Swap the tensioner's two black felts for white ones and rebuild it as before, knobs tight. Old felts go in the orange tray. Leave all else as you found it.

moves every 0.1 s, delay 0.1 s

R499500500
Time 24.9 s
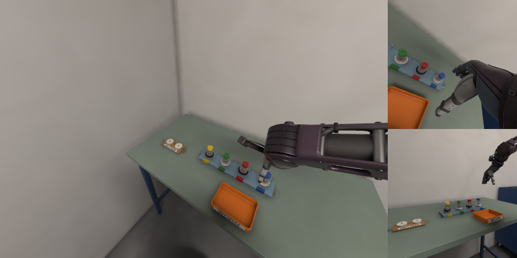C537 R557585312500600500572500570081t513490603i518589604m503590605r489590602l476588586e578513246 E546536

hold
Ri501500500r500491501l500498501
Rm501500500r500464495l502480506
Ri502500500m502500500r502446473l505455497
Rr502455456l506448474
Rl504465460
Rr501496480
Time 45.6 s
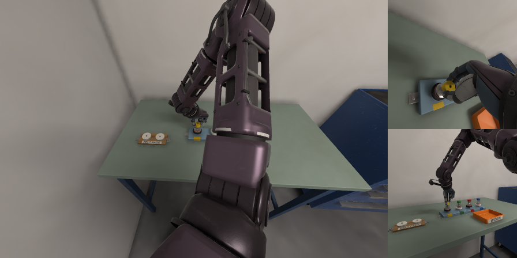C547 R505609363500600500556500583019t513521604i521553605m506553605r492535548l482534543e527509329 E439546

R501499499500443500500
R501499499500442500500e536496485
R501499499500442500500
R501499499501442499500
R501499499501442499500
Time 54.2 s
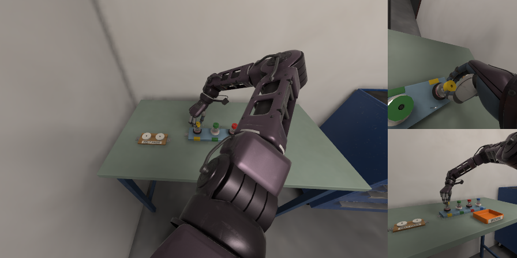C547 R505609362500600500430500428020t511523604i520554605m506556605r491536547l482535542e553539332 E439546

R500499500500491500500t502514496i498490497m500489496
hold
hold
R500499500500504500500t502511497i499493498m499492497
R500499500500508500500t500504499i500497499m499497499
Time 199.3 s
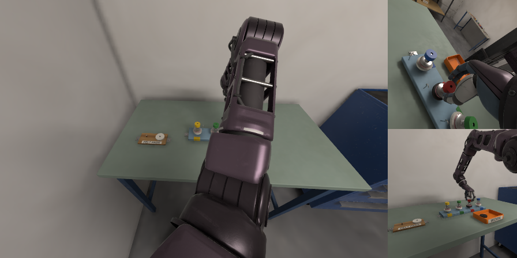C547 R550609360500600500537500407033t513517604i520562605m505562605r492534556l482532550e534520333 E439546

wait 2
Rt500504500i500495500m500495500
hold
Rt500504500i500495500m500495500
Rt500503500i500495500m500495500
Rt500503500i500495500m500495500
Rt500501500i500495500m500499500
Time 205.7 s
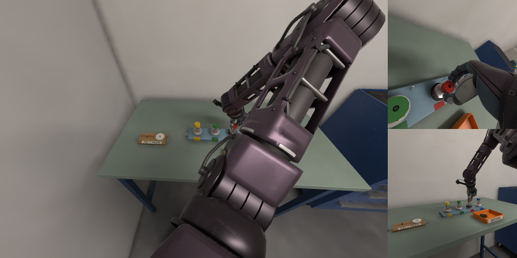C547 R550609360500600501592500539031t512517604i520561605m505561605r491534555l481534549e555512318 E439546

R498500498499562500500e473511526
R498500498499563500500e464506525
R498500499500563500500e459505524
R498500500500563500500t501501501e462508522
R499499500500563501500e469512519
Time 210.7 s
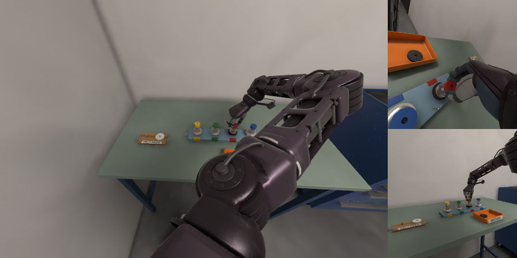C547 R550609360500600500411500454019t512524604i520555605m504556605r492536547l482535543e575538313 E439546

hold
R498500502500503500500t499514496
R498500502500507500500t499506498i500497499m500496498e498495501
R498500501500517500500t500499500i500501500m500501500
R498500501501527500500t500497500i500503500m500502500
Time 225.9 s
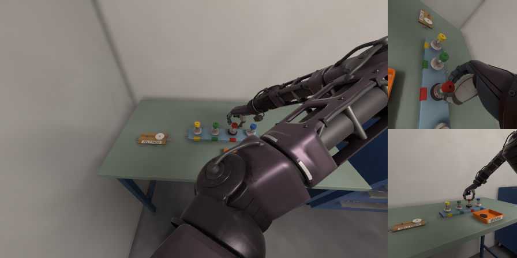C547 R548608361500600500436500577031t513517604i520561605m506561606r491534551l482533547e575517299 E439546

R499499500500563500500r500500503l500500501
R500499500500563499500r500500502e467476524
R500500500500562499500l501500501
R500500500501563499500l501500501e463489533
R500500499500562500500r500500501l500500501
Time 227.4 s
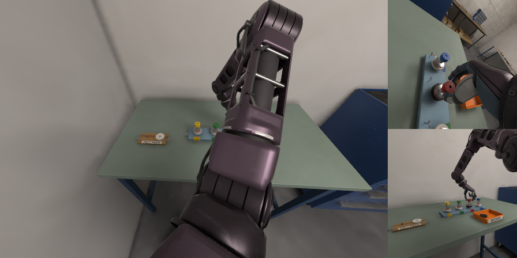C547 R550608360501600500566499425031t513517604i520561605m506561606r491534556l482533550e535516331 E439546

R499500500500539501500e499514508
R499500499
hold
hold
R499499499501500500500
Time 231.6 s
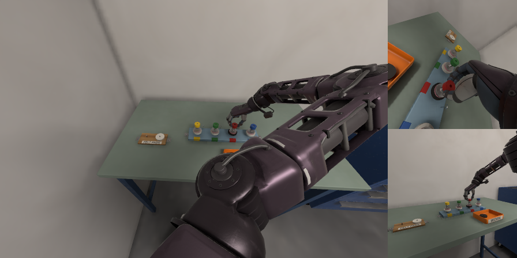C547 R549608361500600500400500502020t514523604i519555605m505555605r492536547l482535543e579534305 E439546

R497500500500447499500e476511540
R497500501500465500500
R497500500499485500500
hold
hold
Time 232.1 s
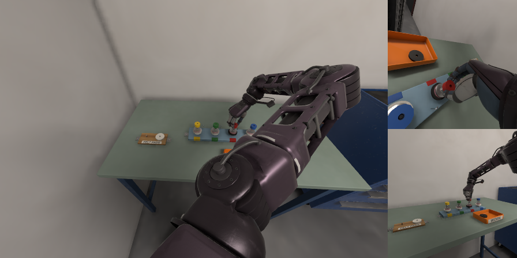C547 R549608360499600500411499453020t514523604i519555605m505555605r492536547l482535543e573537314 E439546

Rt498517495m500492497
R497500500500503500500t499508498i500496499m500496499
R498500500500507500500t500499500i500501500m500501500e498493499
R498500500500516500500t500498500i500503500m500502500
R498500500500527499500t500496500i499505500m500504500
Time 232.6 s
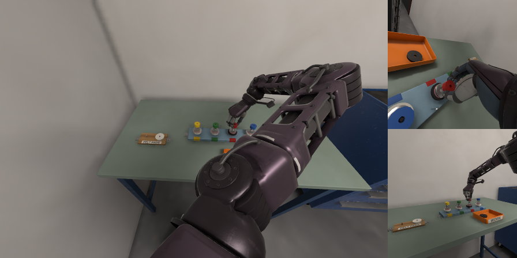C547 R549608361500600500408499462023t513521604i520557605m506556605r492536547l482535543e573534314 E439546

R499500500500542500500m500504500
R499499499500554500500i500502500
R500499498500561500500r500499502l500499502
R499499498500563500500i501501500m500501500r500499503
R499499499500563500500
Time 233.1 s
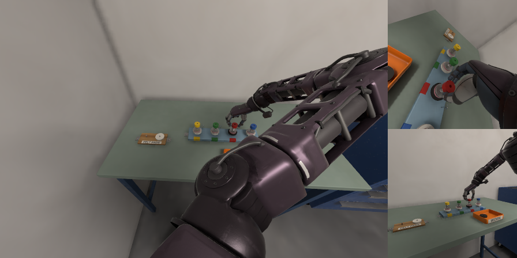C547 R549608361500600499410500543030t513518604i520560605m506560605r492536548l481534544e577523301 E439546

R499499500501564500500t499500500r500499505l501498503
R500499500501563500500r500500503l500499502
R500499500501562500500r500500503
R500499500500562500500r500500502l500500501
R500500500500563500500l501500501e469485528
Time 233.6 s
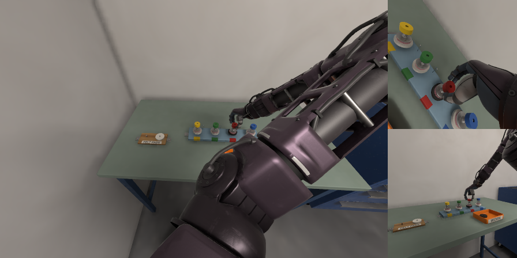C547 R549608361499600500492500600031t513518604i520561605m506561605r492535553l481533547e569510301 E439546

R500500500500563499500r500500502
R500500500500563499500r500500501l500500501
R499500499500562499500l500500501
R499500499500563500500r500499501l500500501
R500500499500563500500l500500501e483516527
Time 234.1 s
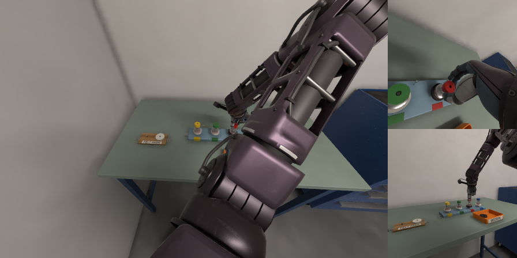C547 R549608360500600501582500557031t512518604i520561605m506561605r492535555l482533549e556510316 E439546

R500500498499563500500l500500501e482516526
R499500498499563500500l500500501e472511526
R498500498499562500500e463506525
R498500498500563500500e459505524
R498500499500562501500e462508521
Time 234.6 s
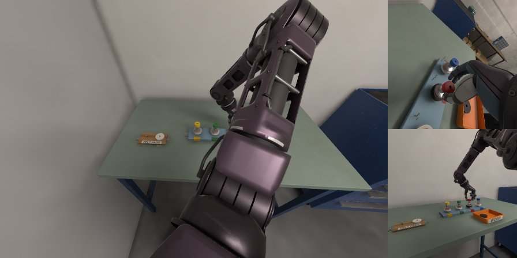C547 R550608360501600500591499459031t512517604i520561605m506561605r492534555l482533550e542514327 E439546

R499500499500563501500e470513519
R499500500500559501500
R499499500500540501500e499514508
hold
R499499498
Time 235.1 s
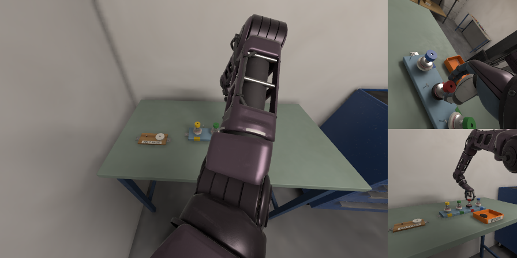C547 R550608360500600500537500407031t512518604i520561605m506561605r492534555l482533550e535519333 E439546

hold
hold
Rt500505500i500496500m500495500
hold
Ri500496500m500495500
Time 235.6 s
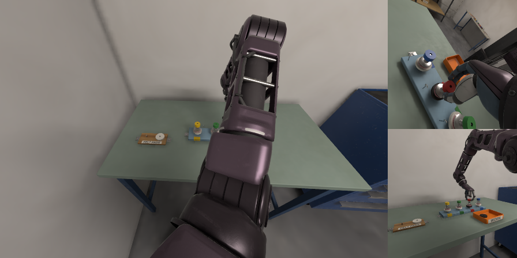C547 R550608360499600500537500407025t512520604i520558605m506557605r492534555l482533550e535519333 E439546

Rt500499500i500496500m500495500
Rt500499500i500496500m500499500
Ri500495500
Rt500502500i499500500m500498499
Rt501508498i499497499m499495498r500500499
Rt501513497i499495498m499493498r500500497l501500498
Rt501513497i499494498m499493498
R499500499500494499500i499494498m500492497
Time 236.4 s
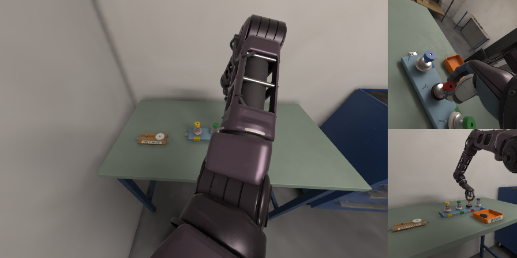C547 R550608360499600500537500407021t513522604i520554605m505555605r492534553l482533548e535519333 E439546

R499499499501483499500r500500498l500500498
R499499499501469500500r500500498
R499499499500458500500t500512497m500493498r500500498l500500498
R499499499500450500500
R499498499500447499500t499512497r500500498l501501498
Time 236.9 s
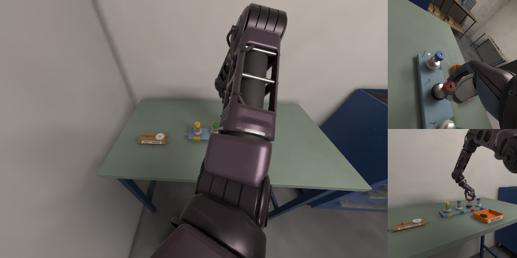C547 R550608360500600500578500438020t514521604i520554605m505554605r492534551l482533546e531513330 E439546

R499498499500447500500t499514496i499494498m500493497r500500498
R499498500500447499500t499516496i499493498m500492497r500500498l500501498
R499498500500446499500t499518495i499492498m500491496r499501498
R499497499500446499500t499517495e499484487
R499497498500446500500l500501499e535489482
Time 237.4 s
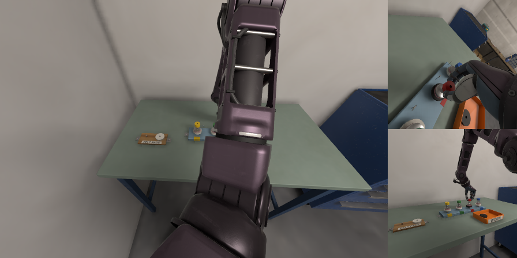C547 R550608360501600500598499521020t513522604i520554605m506555605r492534548l482534544e525503325 E439546

R499497498500447501500r500501499e568496474
R499497499501446501500e574503470
R499497499501447500500
R499498499501457499500
R499500499501476499500
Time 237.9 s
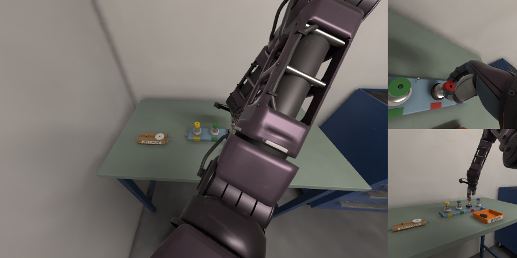C547 R549607360500600500549500587020t512523604i520555605m506555606r492535547l482535543e551503313 E439546

hold
R499500499500499500500
Rm499489495r500501500
hold
hold
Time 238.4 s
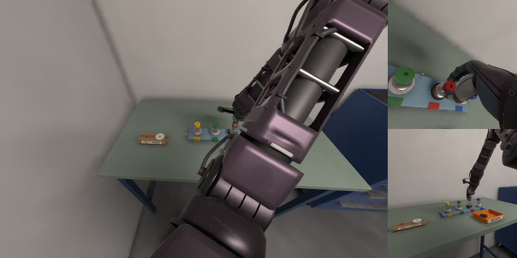C547 R549607360500600500541500591019t512523604i520555605m505556605r492536547l482535543e554503311 E439546

R500497500
R500493500
R500487500
R499483501
R498483510501497500500t500510497i499495498m500492497
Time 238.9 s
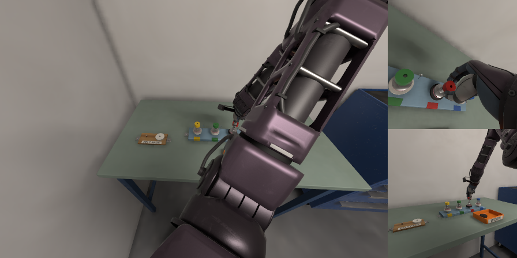C547 R549603360500600500542500591020t512522604i520554605m505555605r492536547l482535543e551500309 E439546

R496487520500493500500
R494493531500489500500t500511497
R492499536500488500500i500496499
R492508536501487500500
R493517531501487500500t501514496i500495499m499492497
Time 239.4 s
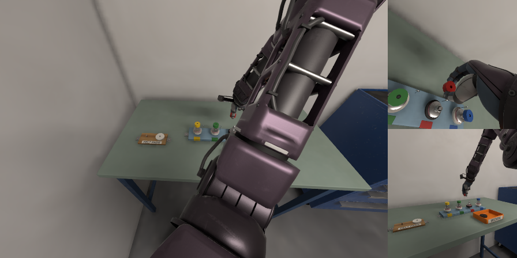C547 R547601374500600500527501596020t511521604i520554605m506555605r492536547l482535543e547501314 E439546

R494528524501487500500t501516496i499494499m499491497
R496535520500486500500t502518495m499490496
R496541516500486500500i499493498
R497542514501486500500t501517495
R497537508501490500500
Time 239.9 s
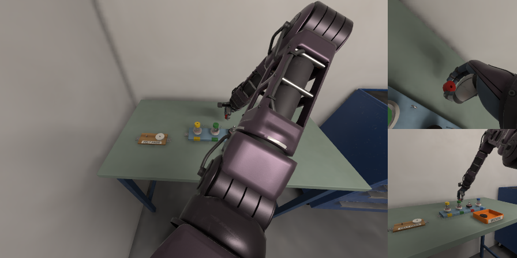C547 R545618383499600499504501600019t512522604i521553605m505555605r492536547l482535543e556519323 E439546

R498527503
R499517499t501514496i499495498
R499510499t501511497i499496499m500492497
hold
hold
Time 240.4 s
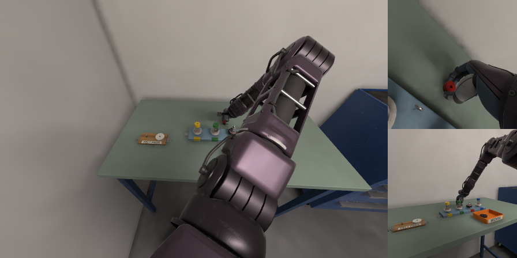C547 R544627385499600500500500600020t511522604i520553605m505555605r492536547l482535543e559528325 E439546

R499500499
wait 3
R500500499
hold
R499500500
hold
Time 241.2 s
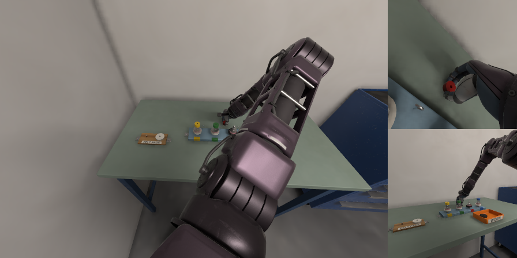C547 R544627384499600500500500600020t512522604i520553605m505555605r492536547l482535543e559528325 E439546

hold
hold
Rt501506499i499498499m500496499
Rt500501500i500499500m500499500
Rt500498500i500502500m500502500
Rt500498500i500503500m500503500
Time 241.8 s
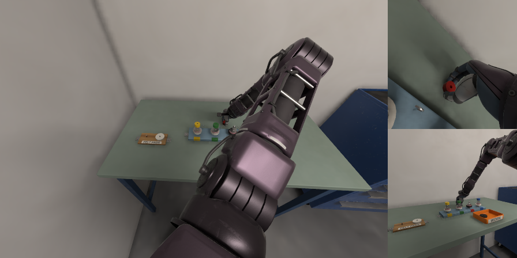C547 R544627385499600500500500600022t512520604i520554605m505556606r492536547l482535543e559528325 E439546

hold
Rt500499500
R499495499t500501500i500502500m500501500r500498502l500498502
R499488499t501501500i500502500r500497503l501498503
R500475496r500499505l500499504e492478495
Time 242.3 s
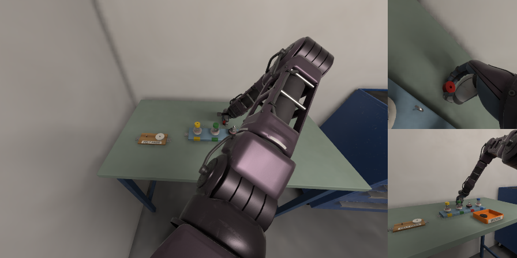C547 R544625384499600500500500600026t512520604i520558605m505558605r492534549l482534544e558527324 E439546

R501462490t501500500r500500503l500499502
R502454484m501500500r500500502l500500501
R502455480r500500502l500500501
R504463477l500500502
R505472473r500500502
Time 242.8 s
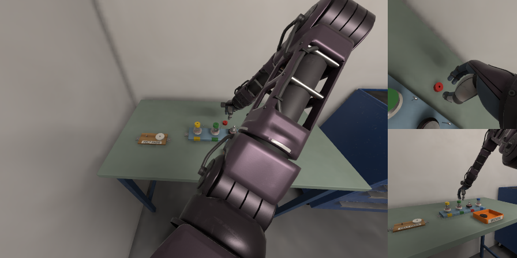C547 R546607378500600500500500600026t513520604i520559605m506559605r492534553l482533547e556509315 E439546

R506483467r500500502
R507494462l500500501
R506505464r500500502l501500501
R505515472r500500501
R503521482l501500501
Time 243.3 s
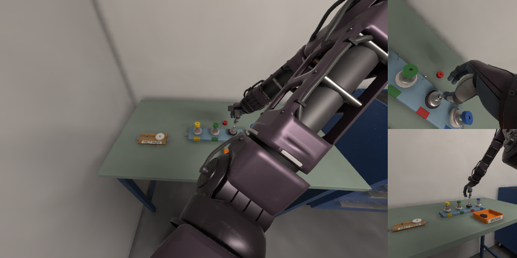C547 R549605362499600500500500600026t513520604i520559605m506559605r492534555l482533549e564506303 E439546

R500522492l500500501
R499517498
R498512500
R499507499
hold
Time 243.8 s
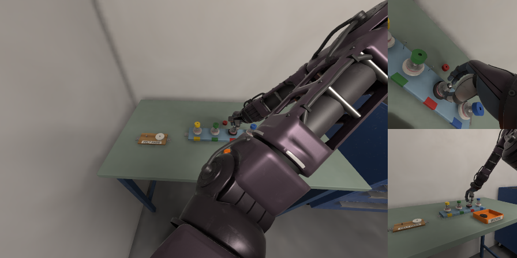C547 R549612360499600500500500600026t513520604i520559605m506559605r492534555l482533550e568512305 E439546

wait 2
R498500500t500504500i500496500m500495500
hold
Rt500504500i500496500m500494500
Rt500504500i500496500m500494500
Ri500496500m500494500
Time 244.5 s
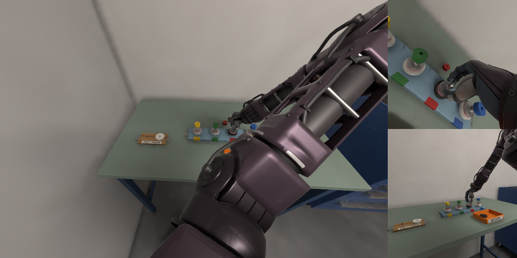C547 R549613360499600500500500600017t513524604i520555605m506553605r492534555l482533550e568513305 E439546

Rt500503500i500496500m500494500
Rt500504500i500495500m500494499
Rt500504500i500495500m500494499
Rt500499500i500495500m500499500
Rt500503499i499499499m499498499l500500499
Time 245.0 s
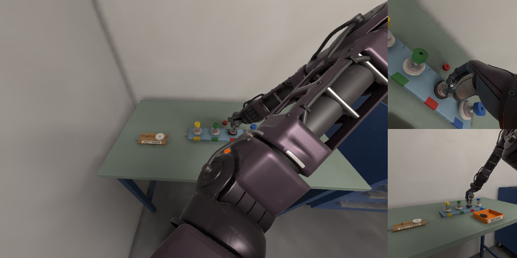C547 R549613360499600500500500600008t513527605i521549606m506546606r492534555l482533550e568513305 E439546

Rt500504499r500500498l500500498
hold
R499496499r500500497l500500498
R499490499
R499480500
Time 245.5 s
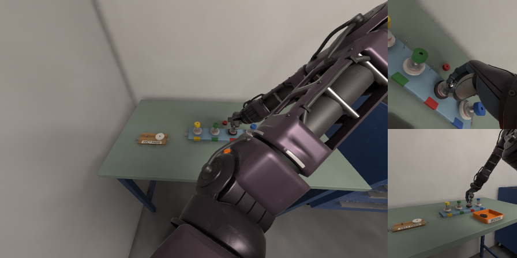C547 R549612360499600500500500600008t513527605i520550605m505546605r492534553l482533548e568511304 E439546

R499469500
R501468504
R504475513
R508487525
R511496534
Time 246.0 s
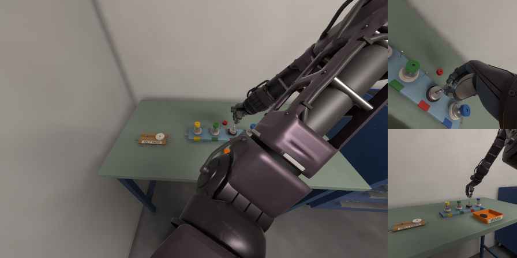C547 R551600364499600500500500600008t513527605i520550605m505546605r492534552l482533547e561502303 E439546

R512505536
R510513532
R508523526
R507533521
R506540518
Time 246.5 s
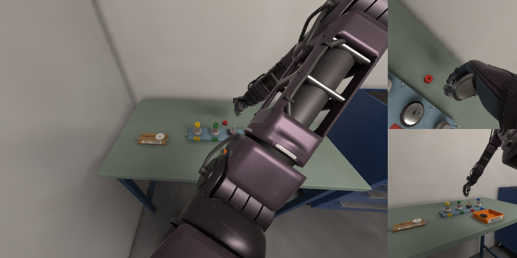C547 R556606378499600499500501600008t513527605i520550605m505546605r492534552l482533547e561512313 E439546

R505544515
R503539511
R501529505
R499517501
R498510499
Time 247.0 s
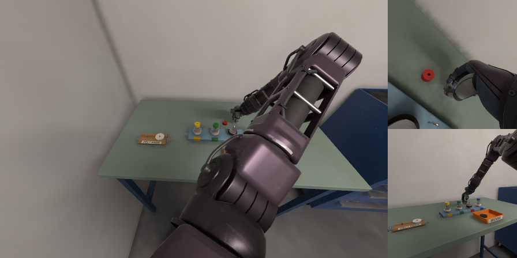C547 R558623384499600500500500600008t513527605i520550605m505546605r492534552l482533547e565527319 E439546

R499505499
hold
hold
Rt499503499l501501499
hold
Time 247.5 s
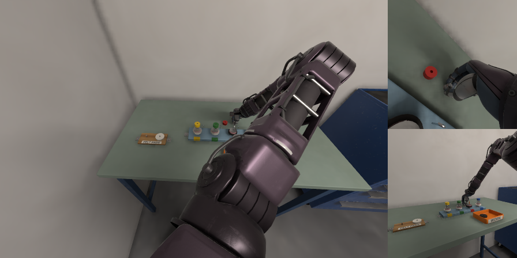C547 R558625384499600500500500600008t513527605i520550605m505546605r492534552l482533547e565529320 E439546

Rm500499500
Rt500501500i500499500l500499500
Rt501499500i500501500m500501500l500499501
R499498499t501497500i500504500m500503499
R499497499t500495500i500506500m500505500
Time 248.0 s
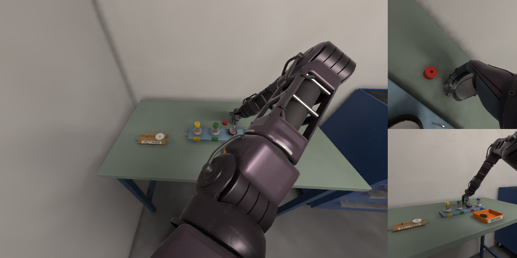C547 R558625384499600500500500600011t513526605i520551605m505547605r492534552l482533547e565529319 E439546

R498491500t500488500i500512500m500517500r500500502l500500501
R498484499t500491500m500515500
R497470494l500500501
R495459488r500500502l500500502
R493455483
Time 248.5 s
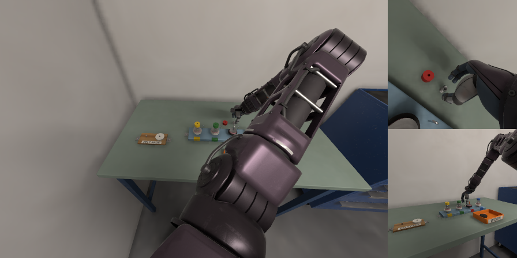C547 R557615382500600500500500600034t513516604i520563605m505563605r492534554l482533549e563519316 E439546

R491460479
R490471475
R488481471e496476481
R486492465e501484481
R486500463m500499500e506492482
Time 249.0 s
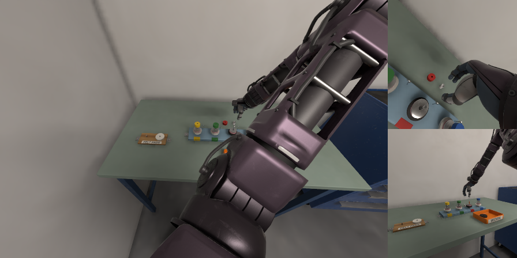C547 R553603370500600500500500600035t513515604i520563605m505564605r492534555l482533550e561505307 E439546

R488511468e513503488
R491519477e515513497
R494526489e515522506
R497529496
R498525499
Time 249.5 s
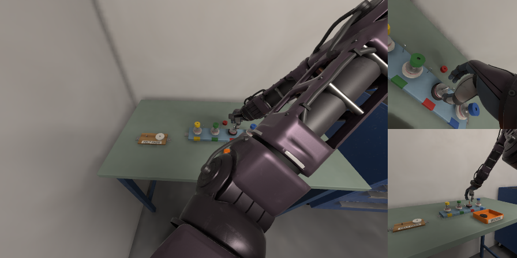C547 R549612360499600500500500600035t513515604i520563605m505563605r492534555l482533550e567511305 E439546

R499518499
R499509499
hold
R499500500
hold
hold
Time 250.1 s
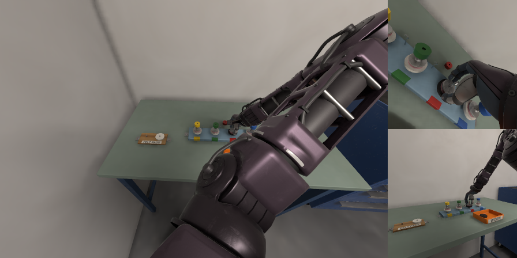C547 R549616360499600500500500600035t513515604i520563605m505563605r492534555l482533550e569516307 E439546

Rt500505500i500496500m500495500
hold
Rt500505500i500496500m500495500
Rt500501500i500501500m500499500
Rt500505499i500499500m500498499r500500499l500500499
Rr500500498l500500498
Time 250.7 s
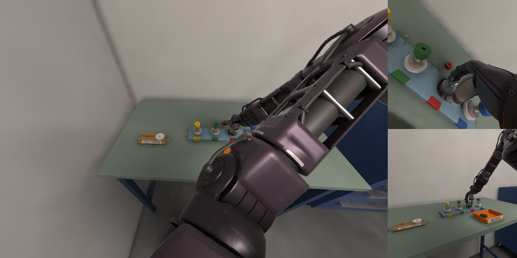C547 R549616360499600500500500600030t513518605i520561605m505560606r492534555l482533550e569516307 E439546

Rt500506499i500497500
Rt500505499m500497499r500500497l501500498
R499495499
R499488499l500501498
R498476499
